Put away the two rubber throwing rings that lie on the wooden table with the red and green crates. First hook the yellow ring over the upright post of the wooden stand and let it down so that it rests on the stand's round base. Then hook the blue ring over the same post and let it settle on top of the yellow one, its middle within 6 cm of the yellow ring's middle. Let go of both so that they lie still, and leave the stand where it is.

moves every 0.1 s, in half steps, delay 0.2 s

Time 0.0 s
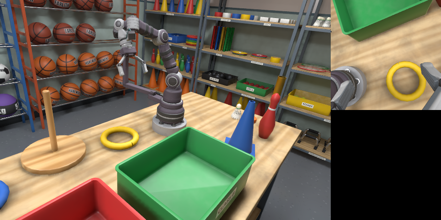C526 R478559445534586461425500434092e498529483

hold
R499502502502500501500
R489512507506502502500
R472530519515506507500
R454552532524512512500
R438574545533516516500
R424590557536520522500e484508510
R416604563538522526500e483508512
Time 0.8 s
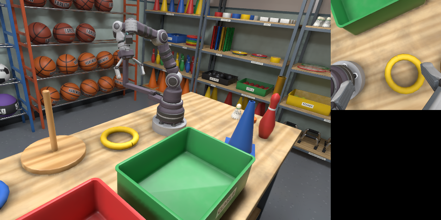C526 R472566448528591469422503437092e497530483

R412612565533526529500e482510513
R416618556523528532500e480512512
R428622545511530532500e480514512
R446622529495534529500e479514514
R467616509478542524500e480514512
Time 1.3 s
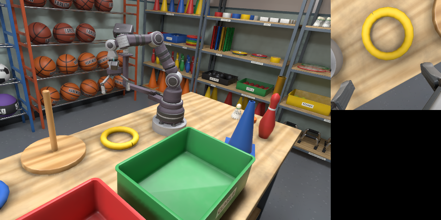C526 R454590462506599489411500454092e492532486

R486602492463550517500e482514513
R503584480451558510500e482516513
R513562474442566505500e484514513
R517542473439572500500e486514512
R514522476441574494500e487514510
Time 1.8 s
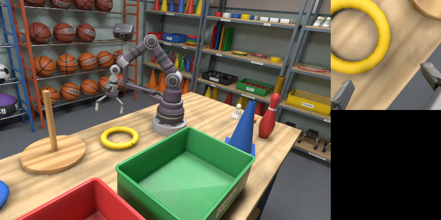C526 R448612463487596474403483484092e488535488

R508508483447570493500e488512508
R503498493455562492500e491510508
R501494498464552494500e492508507
R499494502474536494500e495506503
R499498502485522496500
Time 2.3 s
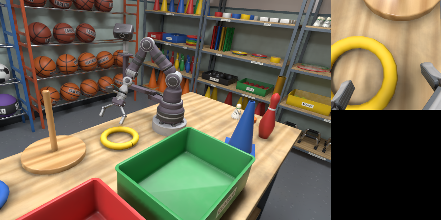C526 R451617458468579448410492543092e485538490

hold
R500500500
hold
hold
R500520500500498500465
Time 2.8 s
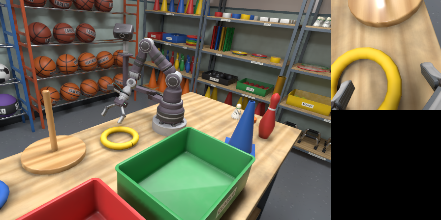C526 R451617458460573445419500559092e484539490

R500540500501496498500e471532495
R499556502504496498500
R497556500
R497550500504498498500
R500540500
R500526500
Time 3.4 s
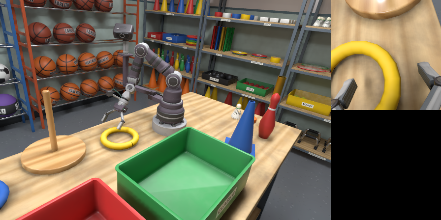C526 R451625458462575445418500557082e479545490

hold
hold
hold
R500500500500500500460
R500500500500500500460
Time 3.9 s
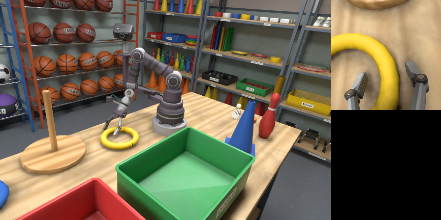C526 R451630458463575446417500556057e476550490

R500500500500500500460
R500500500500500500460
R500500500500500500460
R500500500500500500463
hold
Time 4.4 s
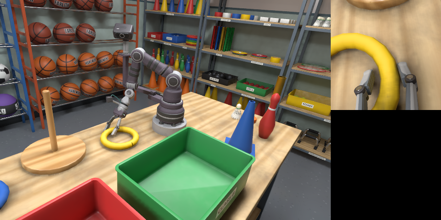C526 R451630458463575446417500556033e476550490

hold
hold
hold
R492466494500484500500
R484434485500468500500
R485416465501456498500
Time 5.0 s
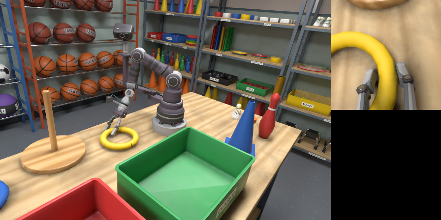C526 R451630458463575446417500556031e476550490

R491420441501452498500
R498432413500450500500
R501440393500450500500
R506444381500456500500
R507446380500462500500
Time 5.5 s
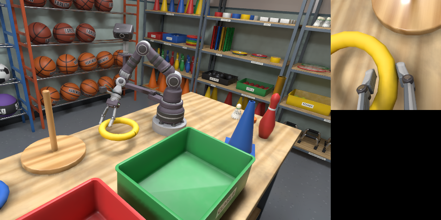C526 R448614447484576437403500524031e482541484

R508442381499472502500
R503438384500482500500
R491428393498498499500
R476418406498512499500
R455408435497530500500
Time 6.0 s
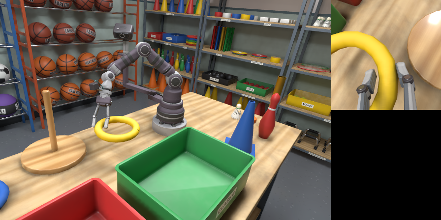C526 R449601420500577436400500500031e482542474

R438406465497544500500
R426410497497552500500
R421414519496554502500
R420418536492554504500
R421418547489554507500
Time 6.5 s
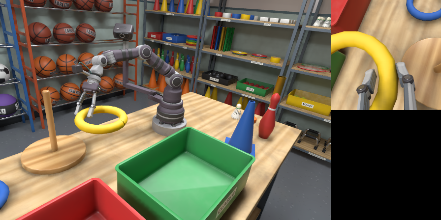C526 R440583410485577437403500523031e483543469

R422422555485552509500
R421430560484552510500
R417448564483550512500
R416466563483548515500
R420484558486542514500
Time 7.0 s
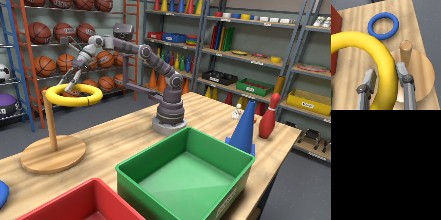C526 R420564421454569444422500563031e482544471

R431498550490534512500
R455504533495522509500
hold
hold
hold
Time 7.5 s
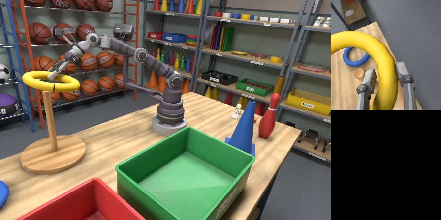C526 R407561431435560453441500581031e479547471

hold
R493534497501502496500
R488570493503502490500
R485604490506504487500
R489618491510504485500
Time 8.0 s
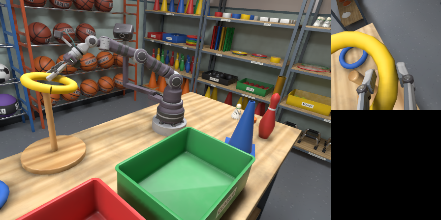C526 R405567431435561455443500582031e478549470

R492628494510504485500
R495630496508504486500
R498632499507504488500
R503628503507504488500
R507622503506504489500
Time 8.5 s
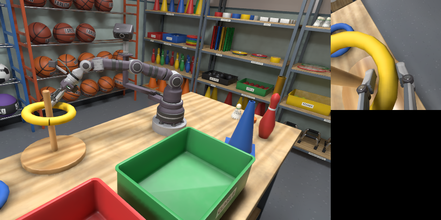C526 R403592430440570461445500584031e475558468

R509612505503506493500
R509592505502504494500
R509572505501504496500
R507554503
R506544502500502500500
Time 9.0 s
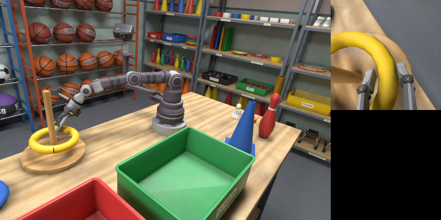C526 R404617431444575466448500586031e473570466

R503528503
R502512501
hold
hold
R500500500500500500526
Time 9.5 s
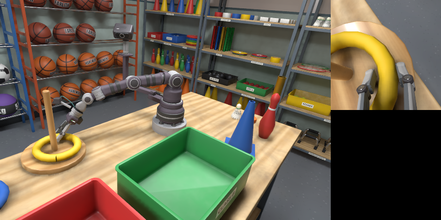C526 R405625431444576467449500586031e473575466

hold
hold
hold
hold
hold
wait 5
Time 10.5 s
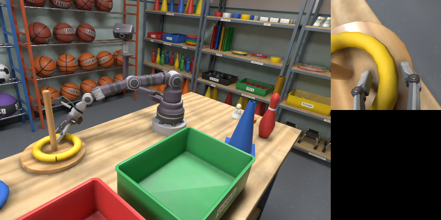C526 R405625431444576467449500586047e473575466

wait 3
R500496500
R504474501
R507450503e495440519
R518434512
R531426519
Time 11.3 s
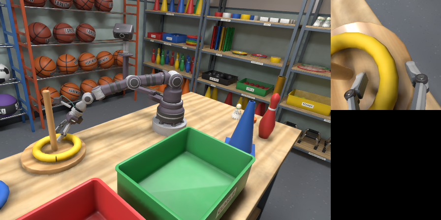C526 R405623431444576467449500586057e473573466

R547422528501500498500
R561418529503498500500
R571410511503490505500
R573406489504482511500
R573404466504474514500
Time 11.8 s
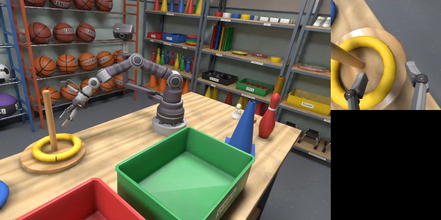C526 R413607435444576467449500586057e475552475

R573406454505470517500
R575408445502468520500
R578412442502466520500
R582418440501464521500
R586422438501464521500
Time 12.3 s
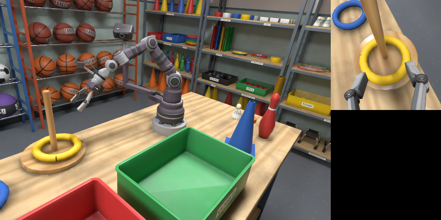C526 R429586429442570459435490575057e489535479

R592426440499462520500
R596430441501462518500
R604436445501460518500
R607442447501460518500
R613448452499458517500
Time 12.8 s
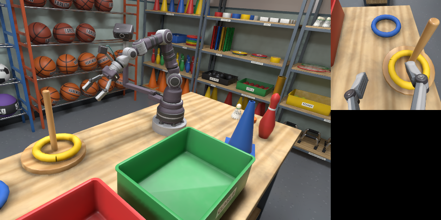C526 R449568416445561444419477554057e504527479

R616454458500456516500
R621462464502456514500
R625468469502456514500
R630476476503454513500
R632482483504452511500
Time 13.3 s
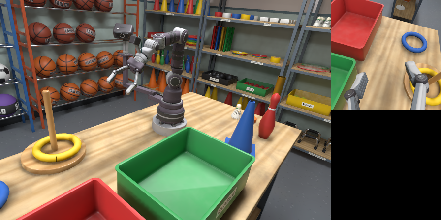C526 R477557406458555427410463524057e523525480

R633490494505450507500
R632496501506450505500
R633502510507450503500
R631508519509448502500
R630512530510446498500
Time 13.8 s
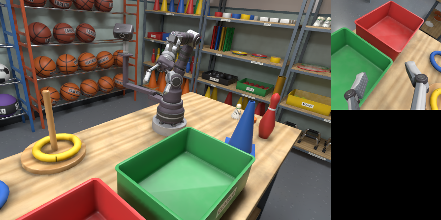C526 R503554403479555419410456493057e532527484

R627516540512446494500
R622520549513444493500
R619524557516444490500
R613526567520442488500e492502522
R608524577521442486500e489500517
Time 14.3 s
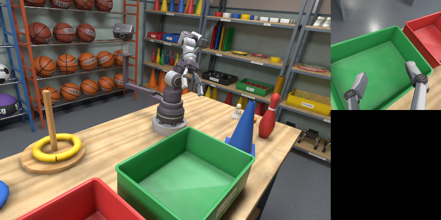C526 R531557410511562422421458456057e536529492

R599524587524440483500e484498513
R593522595525440482500
R584520603529440480500
R574514609530440478500e462490503
R560508605529446480500e454488499
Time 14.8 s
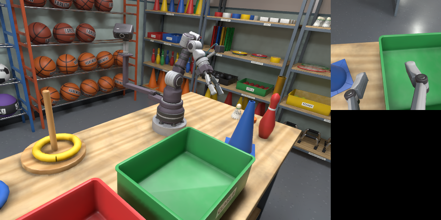C526 R556564430551569449448478417057e533529497

R545504590525452482500e456488498
R526500560517470488500
hold
hold
R502500501501498498500
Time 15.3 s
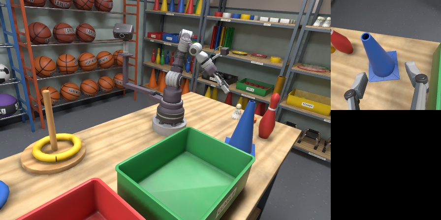C526 R567566448571568482477498403057e526527497

hold
R500500500
R498500499499498502500
R499506494495492509500
R499512489491482521500
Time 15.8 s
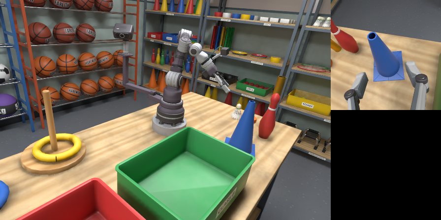C526 R567566449572567484479499402057e525527496

R502514481485470532500
R504512475477458538500
R513502472471448539500
R523490472470438535500
R541474474472432521500
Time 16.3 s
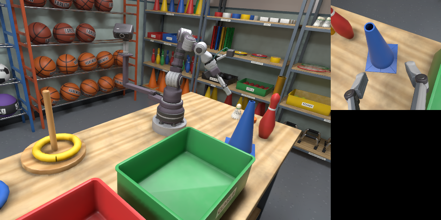C526 R567568446562578489496489401057e524526491

R555462480481428508500
R565468486501430493500
R569488494521438486500
R572524504540448486500
R570554512548460488500
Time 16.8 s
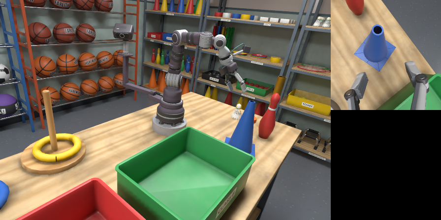C526 R576563441552585504548475416057e519527470

R559566519548472492500
R546562522539482496500
R527540517524490499500
hold
hold
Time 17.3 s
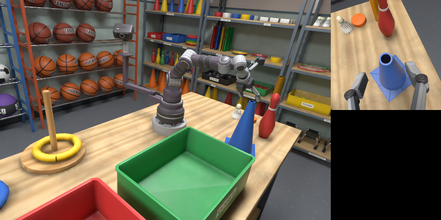C526 R590572444551572547571495429057e528543448

hold
R510520510
R518540522502500501500
R523548529
R520542526
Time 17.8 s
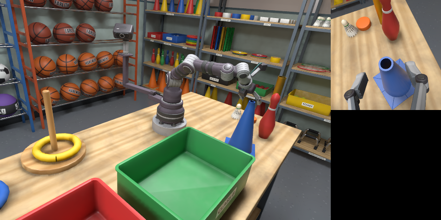C526 R592575445550570551572499430057e529545446

R513526516
R507512508
hold
hold
hold
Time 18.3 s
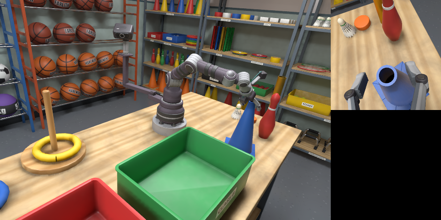C526 R596583450550570551572500431057e532545447

R500500500502500501460
R500500500502500501460
R500500500500500500460
hold
R500500500500500500460
R500500500500500500460
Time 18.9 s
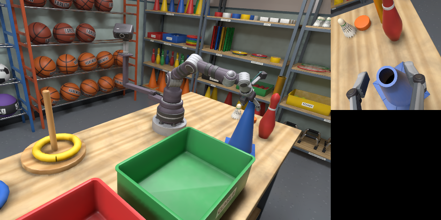C526 R596583450550570552572500431049e532545447

R500500500500500500463
hold
hold
hold
hold
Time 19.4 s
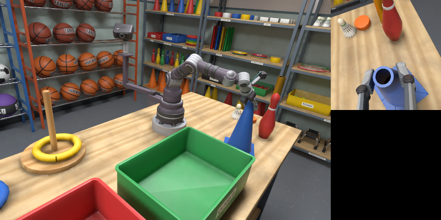C526 R596583450550570552572500431032e532545447

hold
R497466503
R499430504497504497500
R505406491489510488500
R514406473482518478500
R522426444474524469500
R527448422466526465500
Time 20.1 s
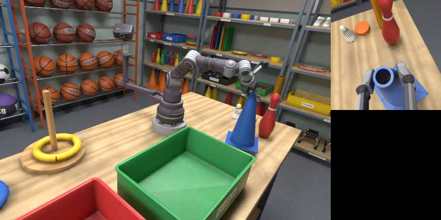C526 R597572449554570547569494428032e530542449

R524466404461530466500
R514474393458532469500
R497480382457534473500
R481486374458536479500
R463492370460538486500
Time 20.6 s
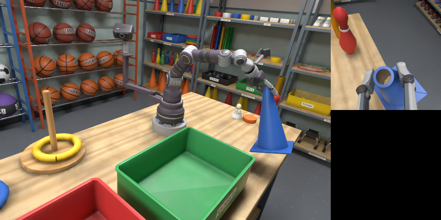C526 R601561428579560510544455422032e527538452

R449496372463540491500
R437496375467540496500
R427498380470540499500
R417498387472540500500
R410498392472540500500e486500499
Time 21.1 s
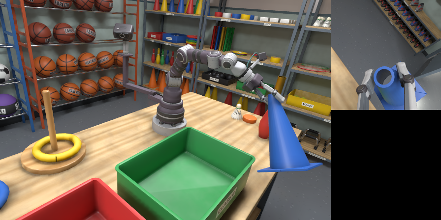C526 R590559400580552471518432429032e523538451

R404498399473540501500
R399498406475538503500
R392498411475538506500
R386498416477538507500
R382498423478538508500
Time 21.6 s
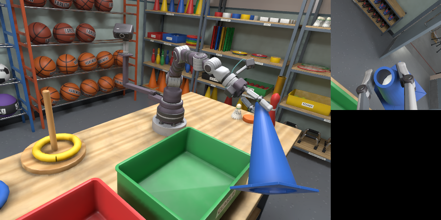C526 R571558380568544442501420440032e520538451

R379500431480536509500
R375502438480536509500
R371502443480536512500
R369504449481536511500
R367506455483534512500
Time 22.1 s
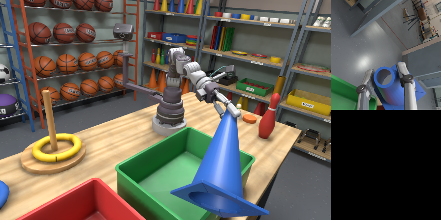C526 R545558364546536419491411455032e515540449

R366512462484534513500
R366514469487534513500
R365518476487534513500
R364520483489532514500
R364524491489532514500
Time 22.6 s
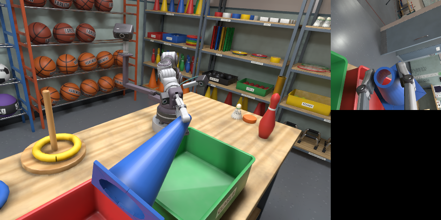C526 R512560354517528405490405470032e508545446

R364526496492532514500
R367530503492532514500
R367532509492530514500
R369538516494528513500
R372544522496528512500
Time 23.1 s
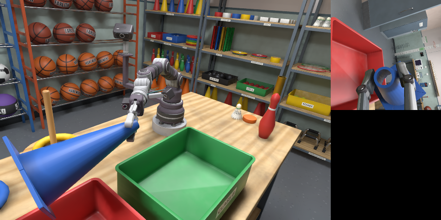C526 R485565353494522403494403479032e502550445

R377552529497528510500
R382556536497528510500
R386562542501526508500
R391566546501526506500
R400570551502524501500
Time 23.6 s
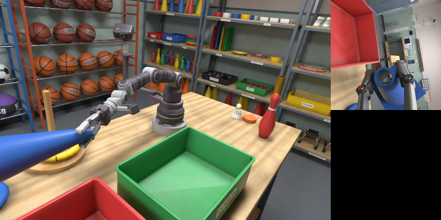C526 R457576359471517406498402483032e493559445

R411570554503522500500
R427564549503518497500
R446554541502514494500
R470534525501510496500
hold
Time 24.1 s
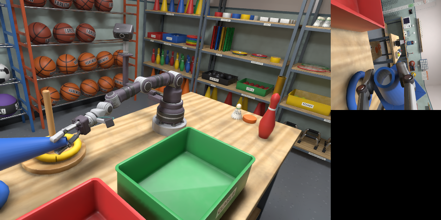C526 R436591371456519412495402482032e486570448

hold
R500500500
hold
R499502502500500500500
R497518507501500493500
R494532513503502484500
R500526513506500474500
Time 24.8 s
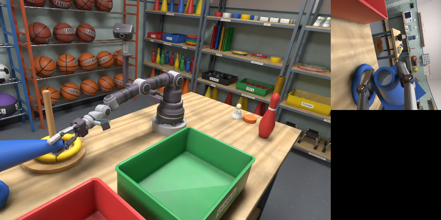C526 R434594373454520414493402481032e484573449

R509502508508498465500
R522472502509496461500
R534454499511494458500
R545444505514492457500
R548444513514488460500
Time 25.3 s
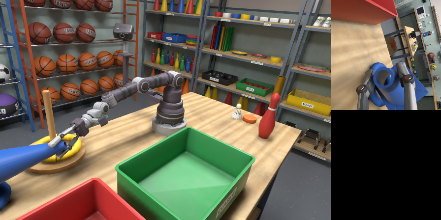C526 R435597375460533415473407477032e483570451

R556450522516482464500
R564458529515476468500e504448521
R570468538514470476500
R569478545512464482500
R563484556508460486500
